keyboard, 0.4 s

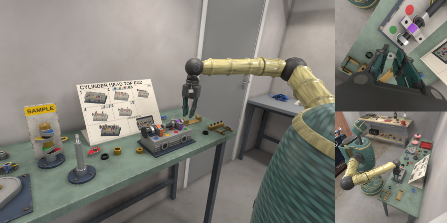R 127 324 862, -1 100 0, -89 -1 45, 21. Base. Camera 456, 2 35 94, 100 -5 0

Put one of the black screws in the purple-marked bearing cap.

> d70 f17 w52 q37 x2
